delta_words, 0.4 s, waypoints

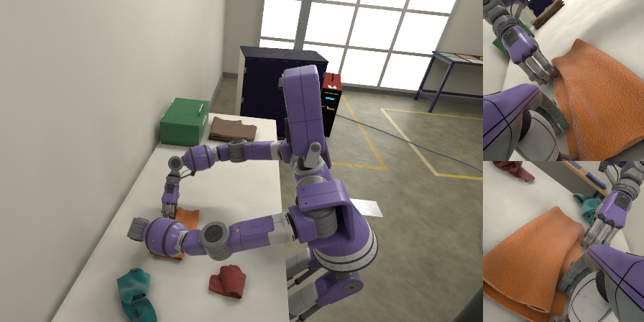R -227 974 1035, 0 100 0, -12 0 -99, 36, tips 14 21 124, 21 73 125, 4 72 125, -12 72 122. L -267 974 840, -8 100 2, -10 2 -99, 35, tips 15 -22 124, 21 -72 125, 4 -73 126, -13 -72 122. Base. Camera 991, 5 54 84, 100 -9 0

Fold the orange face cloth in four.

R left 1 down 5 near 3 tipaway 0 close 12t501506500i500494500m500491500r500491500 L down 4 away 3 tipaway 0 close 17t500493500i500509500m500511500r500509500 B500500500
